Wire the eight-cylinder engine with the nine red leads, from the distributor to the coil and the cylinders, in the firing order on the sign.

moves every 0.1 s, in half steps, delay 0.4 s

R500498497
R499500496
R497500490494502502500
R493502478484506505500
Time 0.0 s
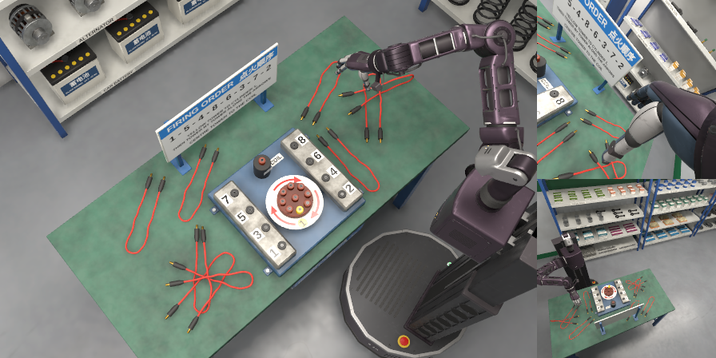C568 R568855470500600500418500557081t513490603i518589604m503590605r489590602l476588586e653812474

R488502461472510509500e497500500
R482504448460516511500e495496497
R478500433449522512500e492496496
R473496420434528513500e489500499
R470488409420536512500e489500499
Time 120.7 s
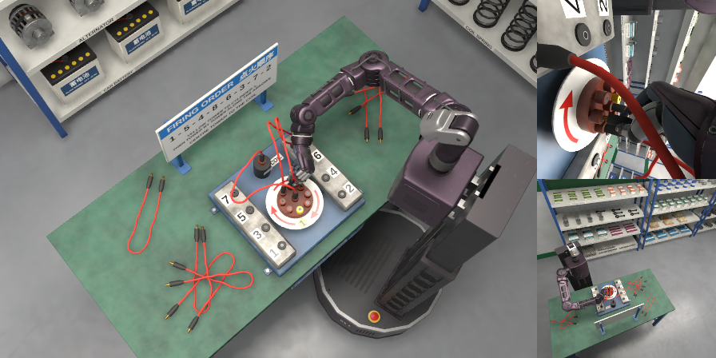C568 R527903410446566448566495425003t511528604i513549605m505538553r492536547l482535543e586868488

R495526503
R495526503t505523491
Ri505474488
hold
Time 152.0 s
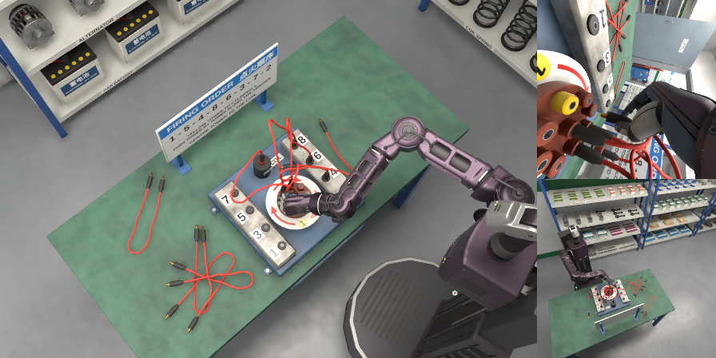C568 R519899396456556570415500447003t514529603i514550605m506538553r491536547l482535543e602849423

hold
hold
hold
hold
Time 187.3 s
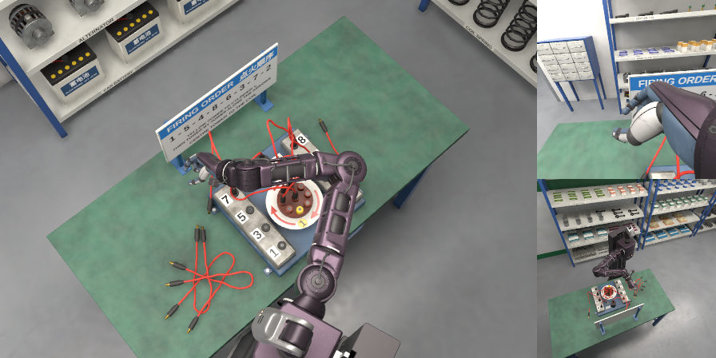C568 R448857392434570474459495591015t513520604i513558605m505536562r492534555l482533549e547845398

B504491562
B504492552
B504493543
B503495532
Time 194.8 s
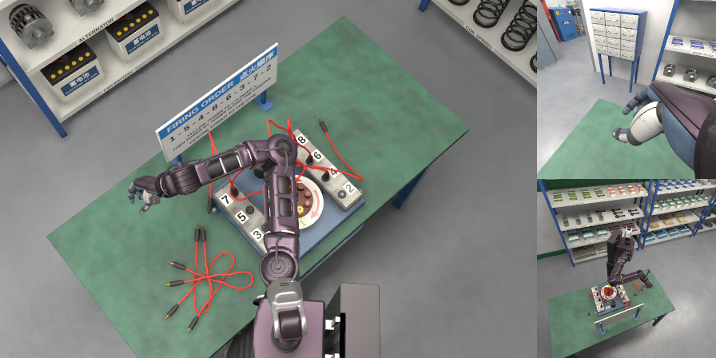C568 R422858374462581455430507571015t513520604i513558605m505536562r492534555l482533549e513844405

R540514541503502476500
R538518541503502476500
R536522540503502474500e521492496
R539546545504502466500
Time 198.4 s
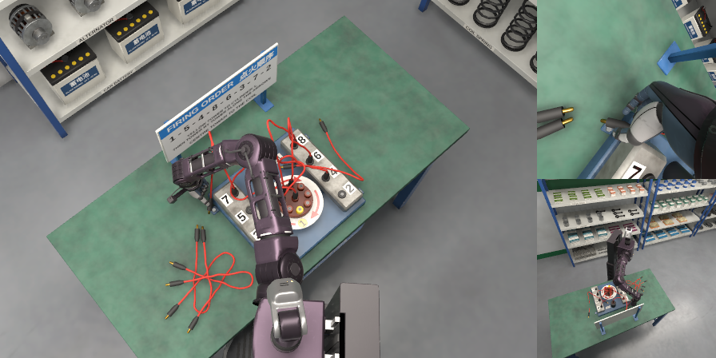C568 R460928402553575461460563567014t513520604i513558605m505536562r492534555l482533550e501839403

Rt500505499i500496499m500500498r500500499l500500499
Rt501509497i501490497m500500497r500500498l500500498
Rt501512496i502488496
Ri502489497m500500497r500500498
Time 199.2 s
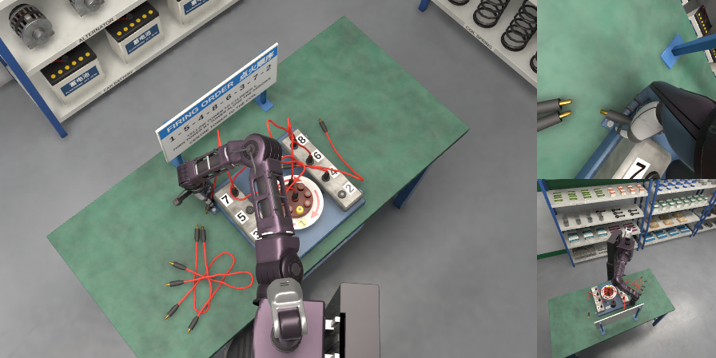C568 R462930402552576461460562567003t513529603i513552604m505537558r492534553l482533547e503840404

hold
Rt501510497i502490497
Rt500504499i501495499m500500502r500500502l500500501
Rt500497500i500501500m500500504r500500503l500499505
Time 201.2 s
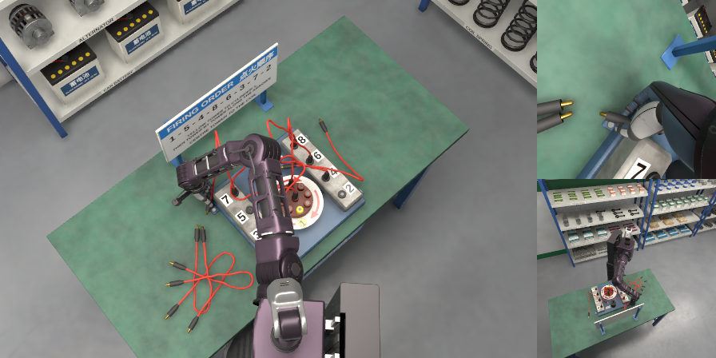C568 R462929402553576461460562567004t513528604i513552605m506537555r492535549l482534544e502839404

R497392506508478499500e504410482
R495380509512466499500t501515495i502486495m500500499r500500499e507402475
R492374515516456500500t502518493i503483493e506392464
R492372517518450500500t502520492i503480492e513398461
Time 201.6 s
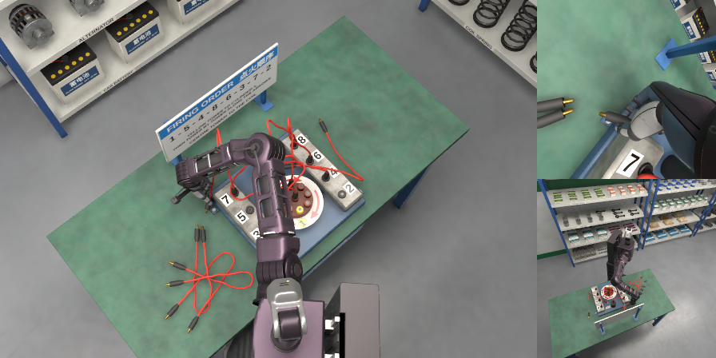C568 R461922402553576462459562567003t513528604i514551605m506537554r491536548l482535544e505834404

R492370517518448502500t502518493i502483493e525412461
R494370515518448502500t501513496i499487495l500500499
R496372518518450504500t503514495i500486495e541430458
R494376517517452506500t503518493i502483493e541436457
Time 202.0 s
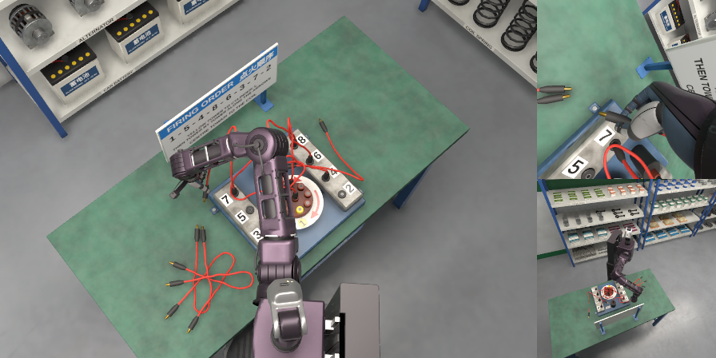C568 R461899405559579482444556561003t513529604i515551605m506537553r491536547l482535543e507814397

R494388515515458506500t503521492i504481492e541450462
R497410512513466506500t503524490i504478490
R499440508508478503500t503526488i501475488
Rt507526487i497474486
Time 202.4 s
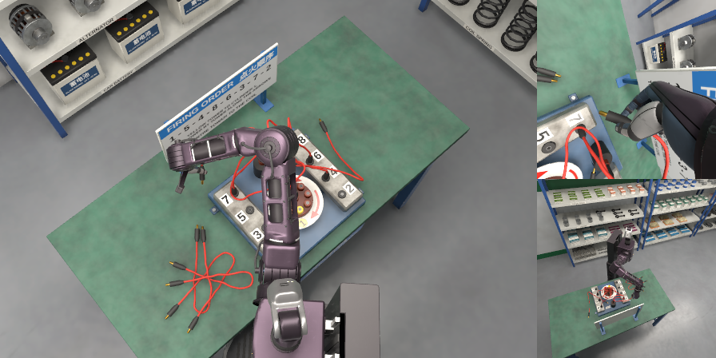C568 R459875410558581511425548545003t513528604i513551605m506537553r491536547l481535542e515800390

R498492500t510526487
Rt511527487
hold
hold
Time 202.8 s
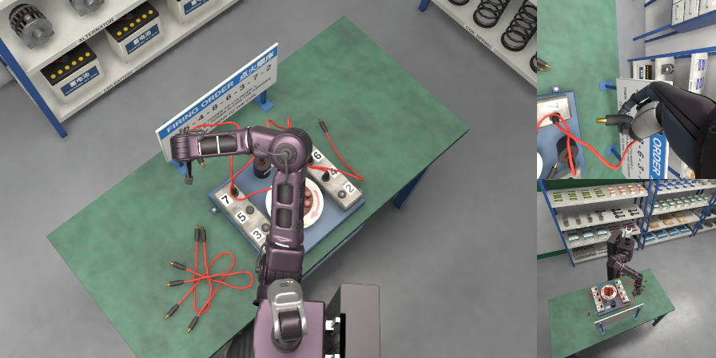C568 R459860413551581528415543531001t508531603i515551605m506537553r491536547l481535542e520797386

hold
B499501498
Rt500528486i505474487 B497507491
B494517477
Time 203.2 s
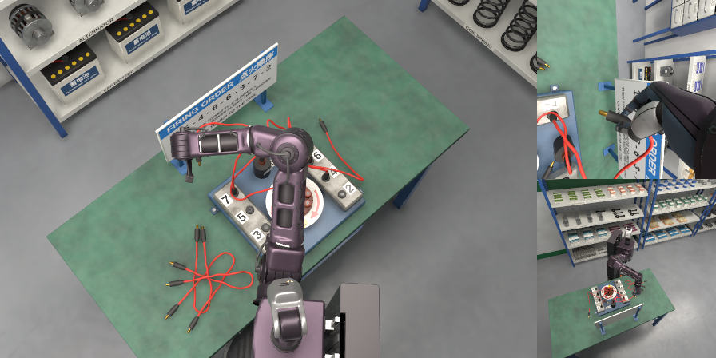C568 R458859413551581528415543531002t514529604i513550605m506537553r491536547l481535542e520797386

B490530462
Rt498527487 B486540448
Rt496519492i503481492 B483549437
Rt496512495i502487495 B482555429
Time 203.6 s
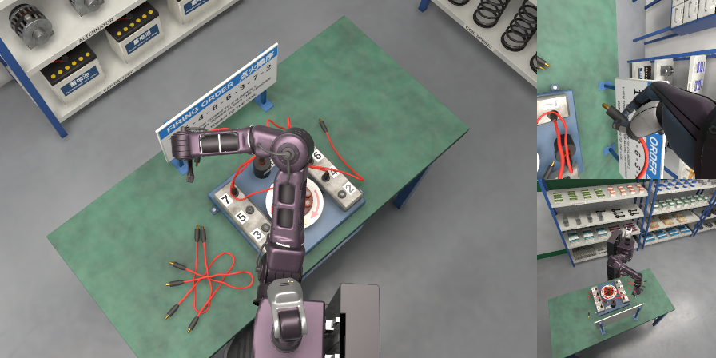C568 R461860413552581527416543532002t517530604i513551605m506537553r491536547l481535542e524797384

B482558425
B481560422
Rt503514496 B481558424
B482555428
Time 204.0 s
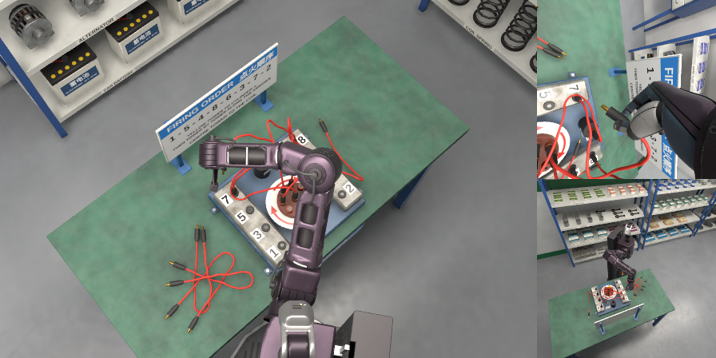C568 R486859404555581519422543545002t514529604i513551605m506537553r491536547l481535542e545797364

B484550435
B486542445
Rt506514495i502488496 B489532458
B493521472
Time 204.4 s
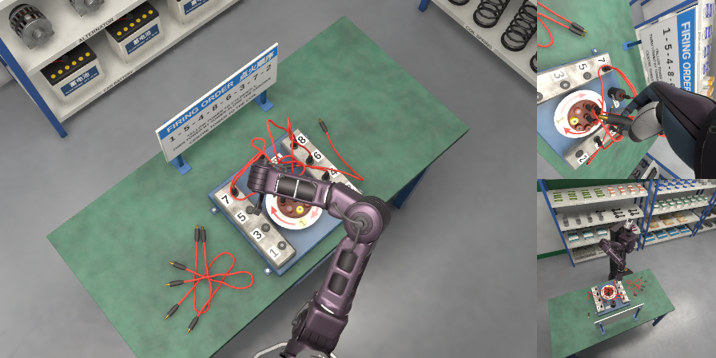C568 R518859386558581507433543561003t509528604i513550605m506537553r491536547l481535542e567797335

B497509487
Rt507514496
hold
Rt508515495i502486495
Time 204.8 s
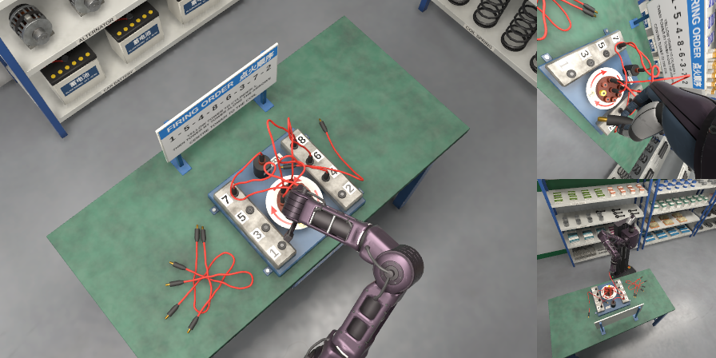C568 R537859370558581498443543570003t508529604i514551605m506537553r491536547l481535542e577797315

R497496493502500499500t507518493i502483493
Rt508521492i503481492
Rt508523490i503478490
Rt508522491i501479490
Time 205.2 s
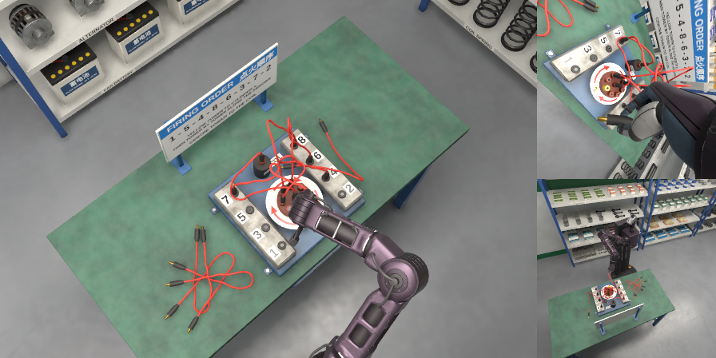C568 R538860370558581497444543571003t509529604i514551605m506537553r491536547l481535542e577797315

Rt508510496i493486494
Rt512510497i498486495
Rt512515495i501484494
Rt509519493
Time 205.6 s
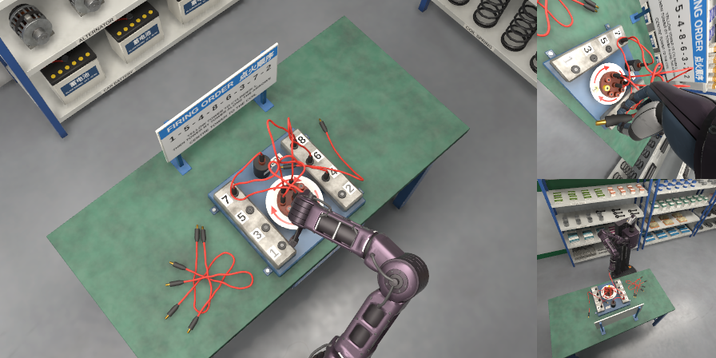C568 R538859369559581498444543571000t508532603i520550605m506537553r491536547l481535542e577797314

Rt506520492i503483493
Rt504522490i504480491
Rt504524490i504478490
Rt504526488i503475488
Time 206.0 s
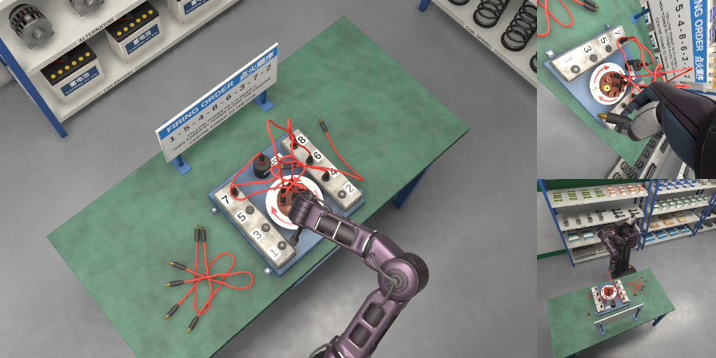C568 R538859369559581498444543571003t514528604i513551605m506537553r491536547l481535542e577797314

Rt505528486i506473486
hold
Rt504528486
hold
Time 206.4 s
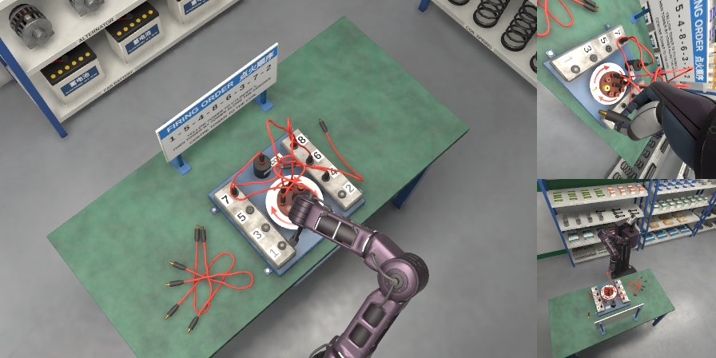C568 R538859369559581498444543571002t514529604i513551605m506537553r491536547l481535542e577797314

hold
hold
hold
hold
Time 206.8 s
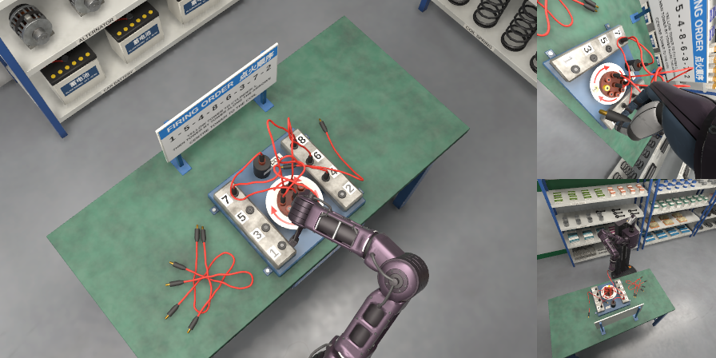C568 R538859369559581498444543571002t513530604i513551605m506537553r491536547l481535542e577797314

hold
hold
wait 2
R500496500504488500500
R502494504512474501500t504527487
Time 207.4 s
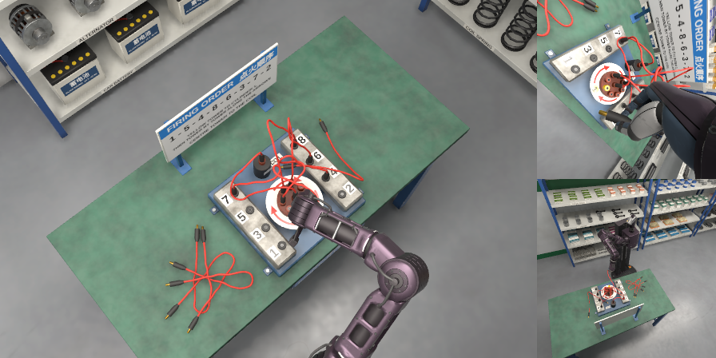C568 R538859369559581498444543571002t513530604i513551605m506537553r491536547l481535542e577797314

R503492507519458502500
R507490510521448503500
R508488512522442505500
R508488512523440507500
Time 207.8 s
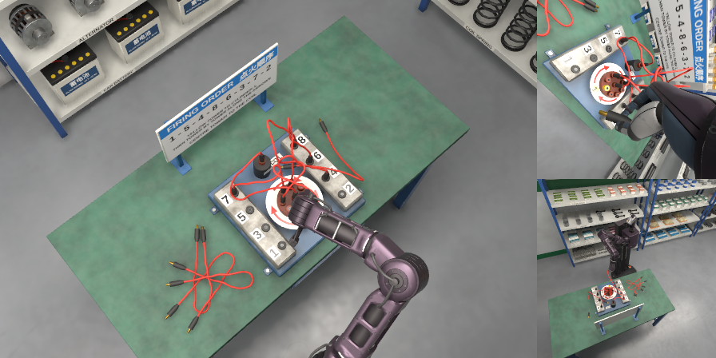C568 R538859369559581502441542569002t513530604i513551605m506537553r491536547l481535542e579797313

R507492515524440509500
R509496516523440511500
R511504519522440514500
R513516523520440515500
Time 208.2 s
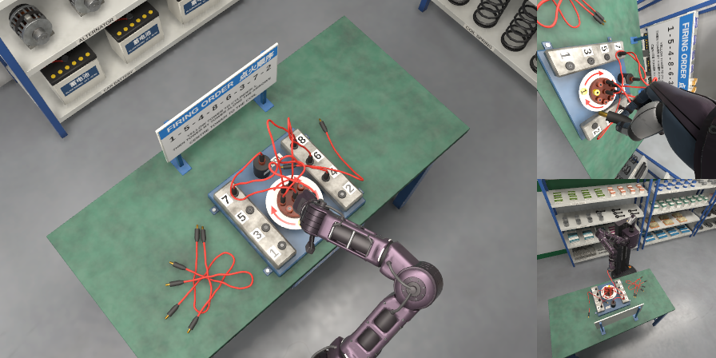C568 R539857373550580531419531550002t512530604i513551605m506537553r491536547l481535542e590804309

R513538529519440518500
R514564535517442518500
R514596540515448517500
R511618543513458514500
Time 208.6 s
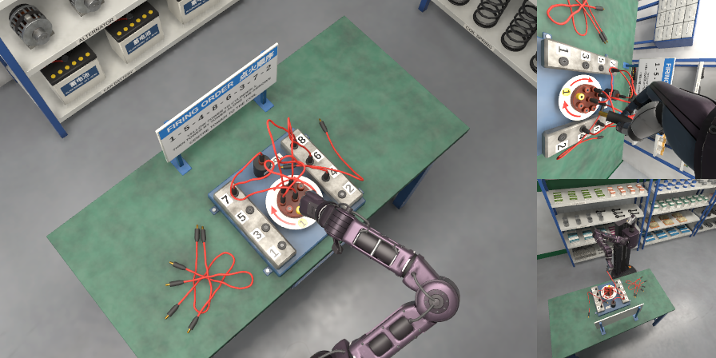C568 R541857377526577559403519518002t511530604i513551605m506537553r491536547l481535542e602816304

R505622548509468511500t504520492i504479491
R497614552506474508500t503516494i503483493
R490594555504480505500t504519492i504480491
R484578556503484503500t504523491i504477490
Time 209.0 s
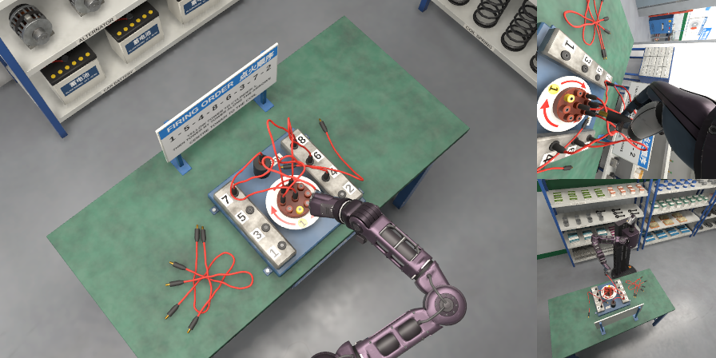C568 R543871384493572569402506484002t512530604i513551605m506537553r491536547l481535542e607837307

R480558553503490503500t505525489i505475488
R482544546501492502500t505528487i506473486
R489524529
R494510511t504525489i504476488
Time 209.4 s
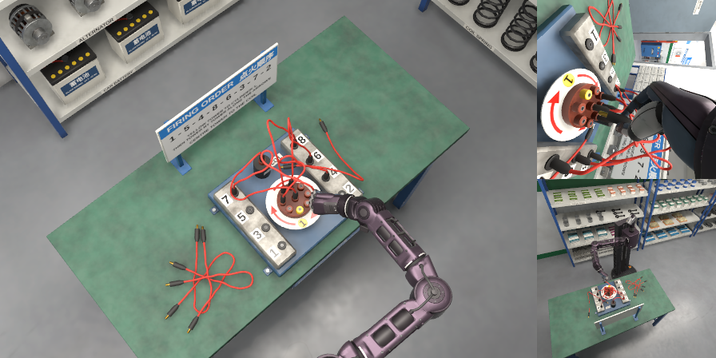C568 R542891395477568570405501468002t512529604i513551605m506537553r491536547l481535542e601850317

Rt504516494i503484494
R498498496t503513496i502487496
hold
Ri501487495
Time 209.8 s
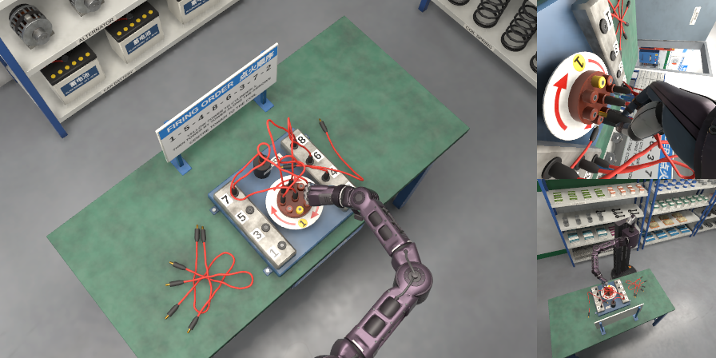C568 R539899403473567569407500463002t511529604i513551605m506537553r491536547l481535542e595852323

hold
hold
hold
hold
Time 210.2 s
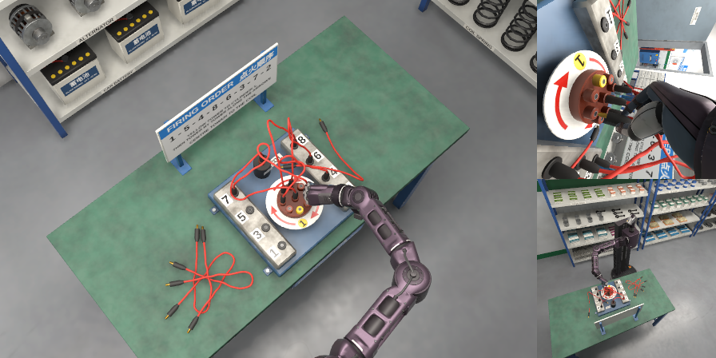C568 R539899403473567569407500463003t511529604i513551606m506537553r491536547l481535542e595852323

hold
hold
hold
hold
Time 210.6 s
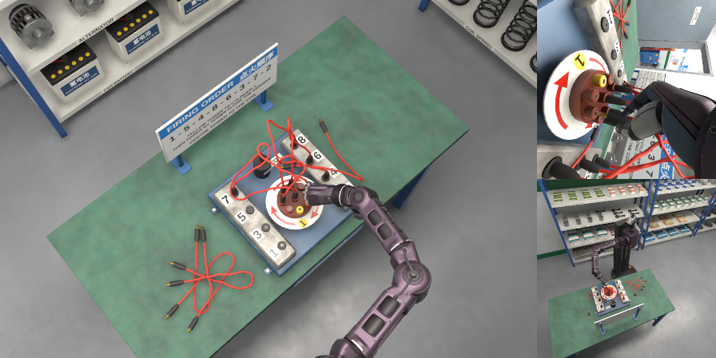C568 R539899403473567569407500463003t511528604i513551605m506537553r491536547l481535542e595852323

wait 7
R499500498508500507500
R499502498514500516500
R501506497522500523500e514544478
R501508497525500526500
R498508496522500525500e506574475
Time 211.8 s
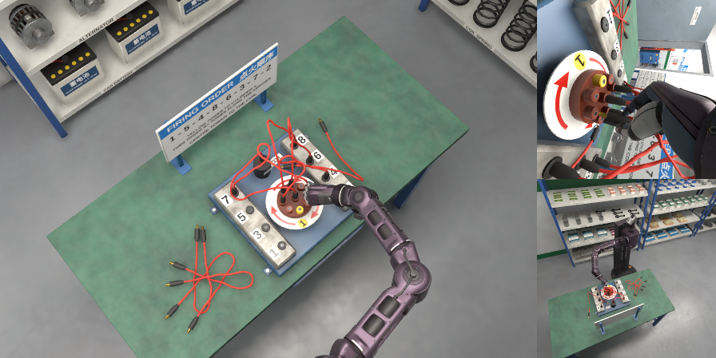C568 R539899403473567569407500463003t511528604i513551605m506537553r491536547l481535542e595853323

R497506497518500520500e499570478
R495504498510500513500
hold
hold
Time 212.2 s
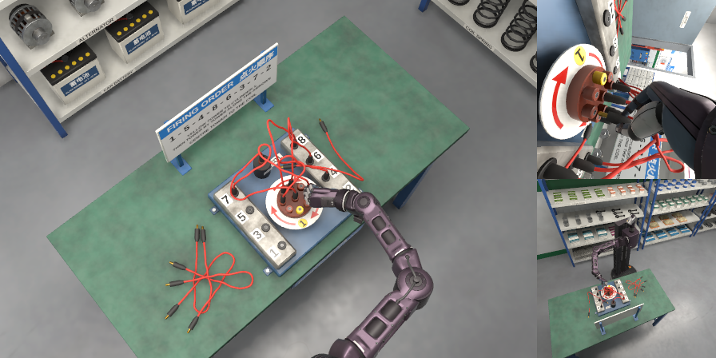C568 R539899403464552577408491463003t511528604i513551605m506537553r491536547l481535542e598862318

hold
R498504501
R498512501
R498516501e492520502
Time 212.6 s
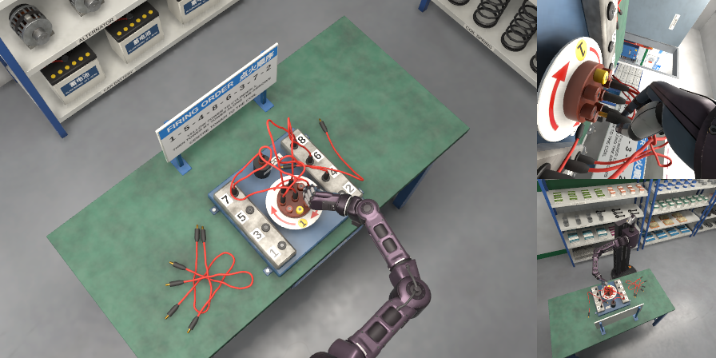C568 R538900403460544580408487462003t511528604i513551605m506537553r491536547l481535542e597868316

R497516499e493522499
Re494516501
hold
Rt506517494i503485495
Rt506520492i503482493
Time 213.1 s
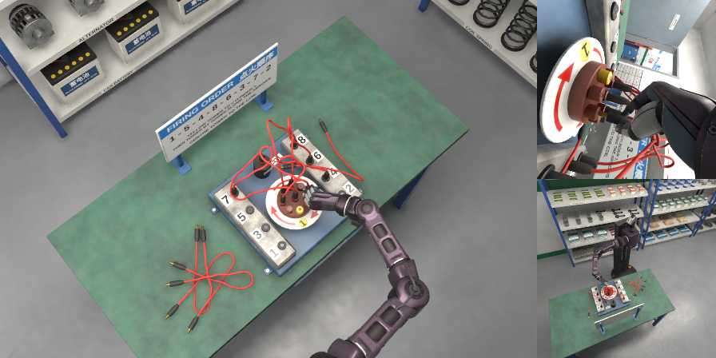C568 R538902403460544580408487462003t511528604i513551605m506537553r491536547l481535542e596871317

Rt506522490i503479491
Rt506524489i504476489
Rt507526488i504473487
Rt506525488i501471485
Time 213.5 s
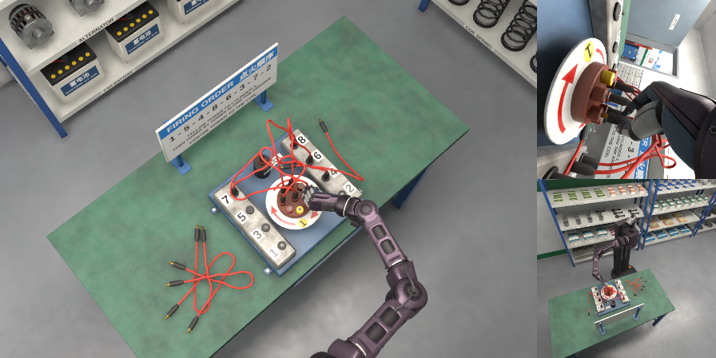C568 R538903403460544580408486462003t510529604i514551605m506537553r491536547l481535542e596871317

R500504500t507526487i503472485
hold
Rt508525488i504473487
R499502498496500495500t508524489i504474488
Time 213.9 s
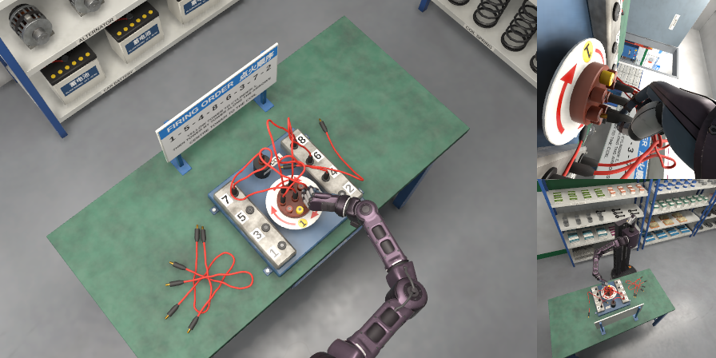C568 R538903403460544580409486462001t510531604i515552606m506537553r491536547l481535542e596871317

R500502500489498490500e496486511
R500500500479498483500t508523490i504476489
R503500501473496479500t508522490e489470523
R500502500470498478500
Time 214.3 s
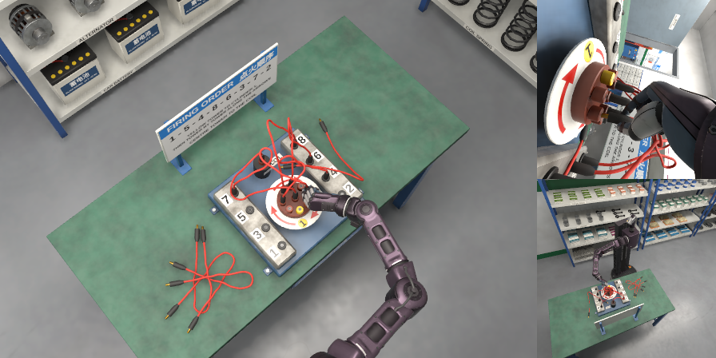C568 R538903403460544580408486462001t510531604i514552605m506537553r491536547l481535542e596871317

R503502501471498480500i505476489
R503508501477498484500t508521491
R504514500486498489500
R504520500493500494500t504523490i505475489
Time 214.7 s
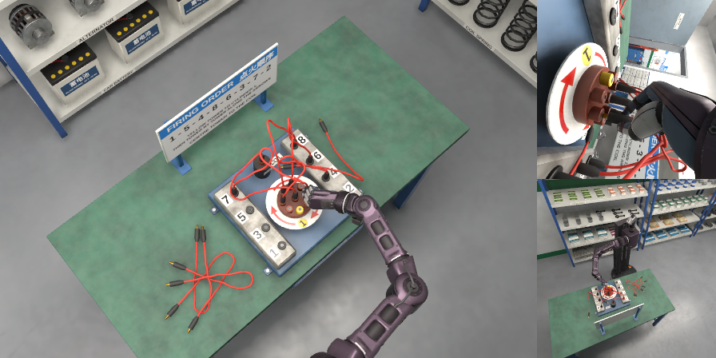C568 R538903403464558573408491462001t510531604i513552605m506537553r491536547l481535542e594865321

R506528499
R507528501
hold
hold
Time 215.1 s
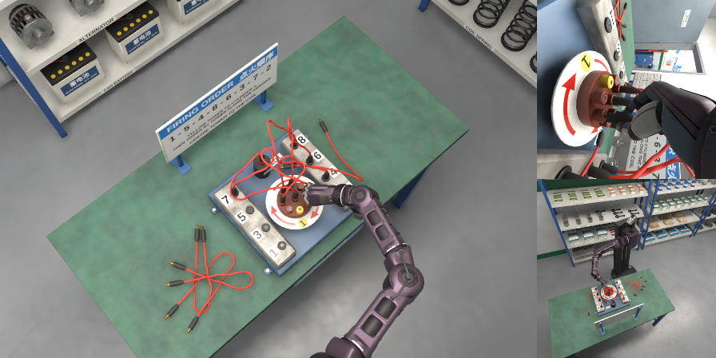C568 R539904403468569565408494462002t511531604i513552605m506537553r491536547l481535542e592861324

R504520500497500495500
R504520500
hold
hold
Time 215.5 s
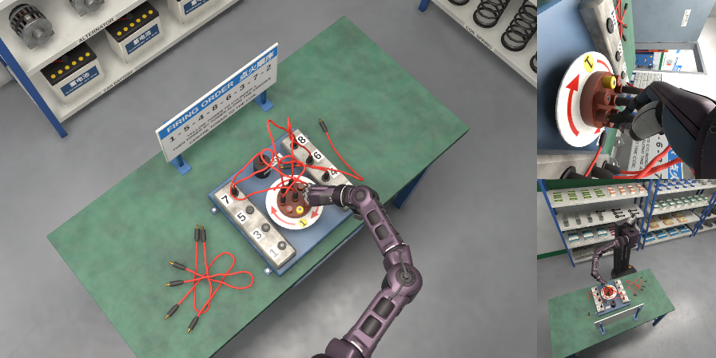C568 R539905403468569565408493462000t507533603i513553606m506537553r491536547l481535542e591861325

R508520498
R510520498
hold
hold
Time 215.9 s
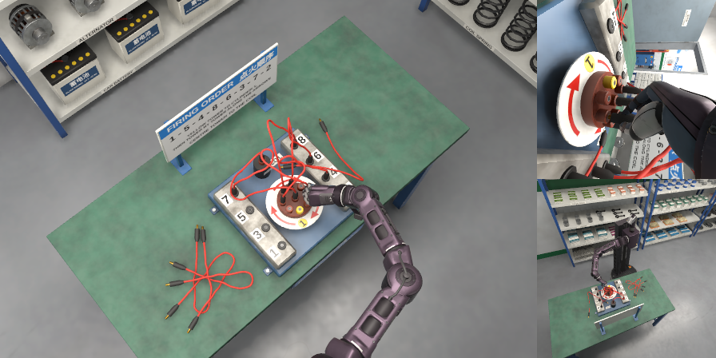C568 R539905403468569565408494462000t507533603i513554606m506537553r491536547l481535542e592861325

hold
R497502499
R492492497
R492490497
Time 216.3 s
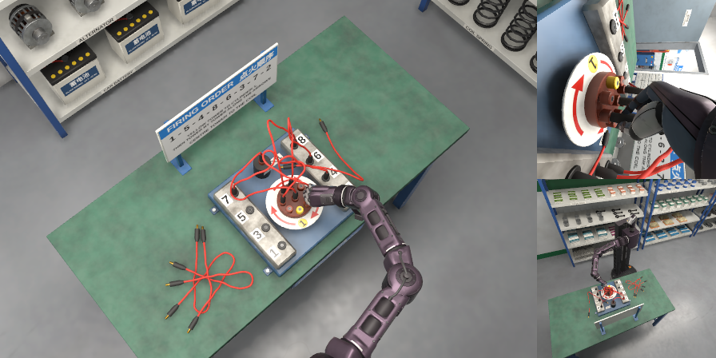C568 R540906403469570564408494462000t508533603i512554606m506537553r491536547l481535542e592862324

hold
Rt504515495i503480493
Rt504518493i504478491
R497496497t505521491i505476490
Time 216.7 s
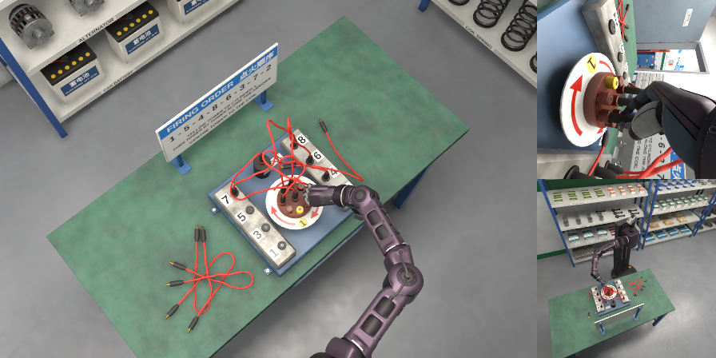C568 R539905403469571564408495462001t510531604i513553606m506537553r491536547l481535542e592861324

Rt505524490i505474489
hold
Rt504521491i504477490l500500501
Rt503511496i502487495m499500503r500500501l500499502
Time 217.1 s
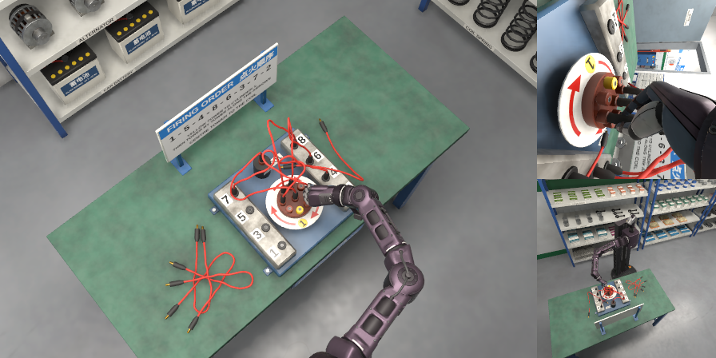C568 R539905403470571564408495462002t510530604i513552606m506537553r491536547l481535542e593861324

Rt503498499i500499498m499499508r500499505l501498506
Rt502494500i499503499m500500507r500498508l501498507
Rt502494500i499504499m500500505l501499507
Rt501494501i499503500m500500503
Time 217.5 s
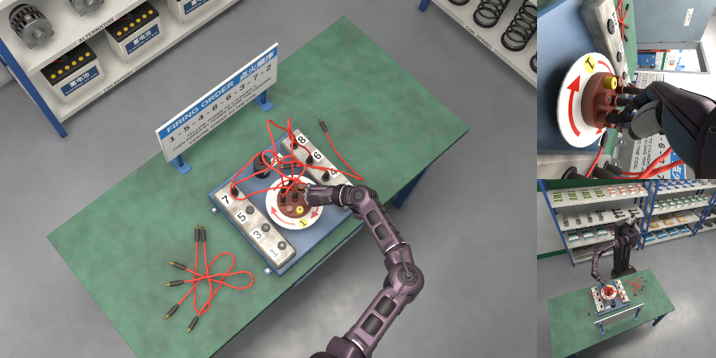C568 R539905403470570564408495462002t511530604i514552606m506537553r491536547l481535543e592861324

R503490488t500498500i499501500m500500502l500500503
R507472472
R514448454500498500500t500501500i500499500m500500501
R520430442l500500499
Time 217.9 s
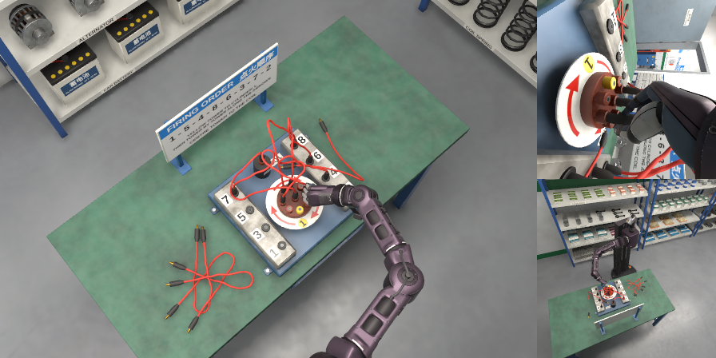C568 R539905403470570564408495462010t513524604i513555605m505537561r492534555l482533550e592861324

R522410442500496500500t500497500i500503500
R518392452
R512376464500496500500
R506366475500496500500
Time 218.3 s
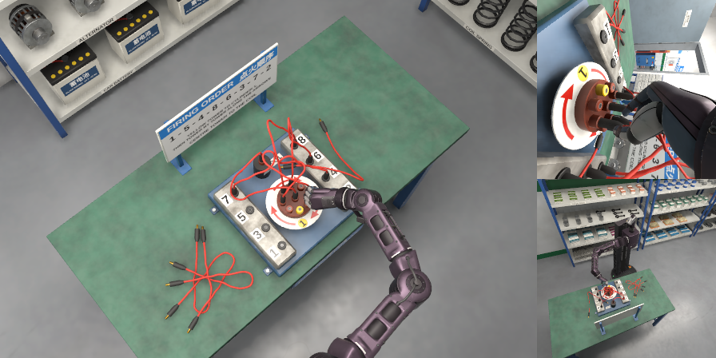C568 R541897396469571564408495461010t513523604i513555605m505536562r492534555l482533552e599861317

R495360480500494500500
R479362479500494500500
R451380470500492500500e484452527
R415410458502490499500e483454525
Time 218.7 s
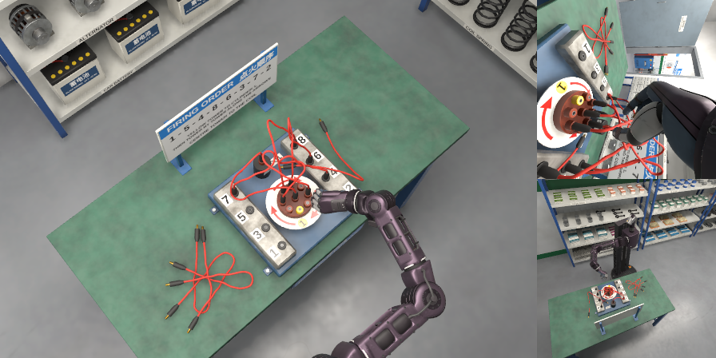C568 R545874389468570563409495459015t513520604i513558605m505537562r492534555l482533551e603857313

R385450452502488499500
R370482448500488500500
R366508449500486500500
R366528449500484500500
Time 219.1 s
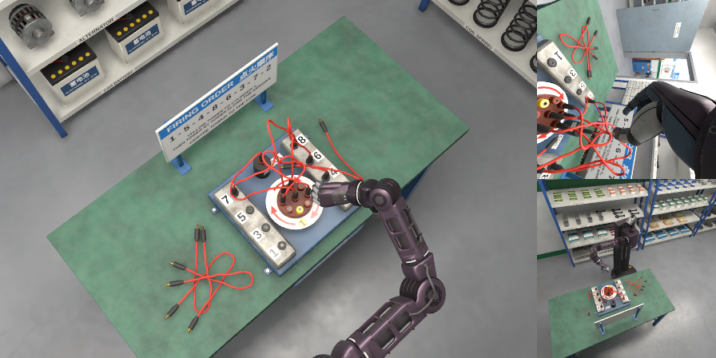C568 R537852383465571562411496455015t513520604i513558605m505537562r492534555l482533551e601849317

R372546451503482501500
R377562453503478501500
R386574453503476501500
R392586457502474499500
